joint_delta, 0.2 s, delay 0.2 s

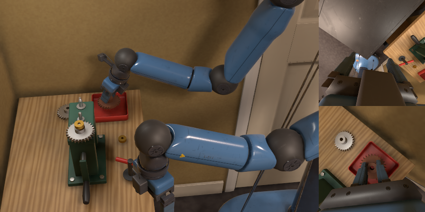R joints 44 15 89 -10 -83 -155, 438 -611 67, 15 -38 -91, -94 -35 0, 28. L joints -25 53 62 0 -115 25, 637 -46 251, 0 0 -100, 0 -100 0, 94. Torso joints 661. Base. Camera 987 454 1142, -43 -59 -69, -81 58 1

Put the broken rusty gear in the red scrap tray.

R499494454496551515472 L500499502500499500500 B500500500
